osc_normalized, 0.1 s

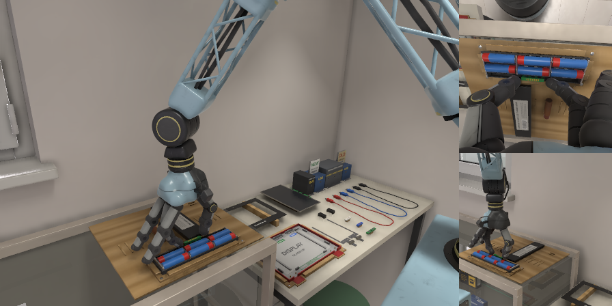R 622 137 43, -3 -6 -100, 14 99 -7, 50, tips 0 -42 176, 30 122 160, 0 31 178, -30 122 160. Camera 106 544 465, 65 -69 -31, -73 -69 1

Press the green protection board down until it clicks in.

[0.000, 0.000, 0.000, 0.000, 0.000, 0.000, 0.16, 0.000, 0.000, 0.000, 0.000, 0.000, 0.000, 0.000, 0.000, 0.000, 0.000, 0.000, 0.000]
